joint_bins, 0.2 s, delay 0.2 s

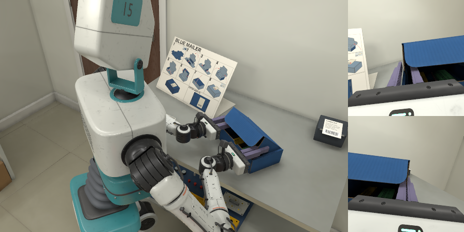R joints 31 30 -71 109 -49 -71 89, 574 -105 108, 100 -2 -2, -2 -100 -2, 2. L joints 35 30 -75 109 -47 -74 91, 574 105 105, 100 2 -4, 2 -100 2, 26. Torso joints 313. Base. Camera -132 -753 951, 34 72 -61, 91 -42 1

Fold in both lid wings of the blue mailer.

128 128 128 128 128 128 128 1 126 132 127 131 124 131 131 52 128 128 128 128
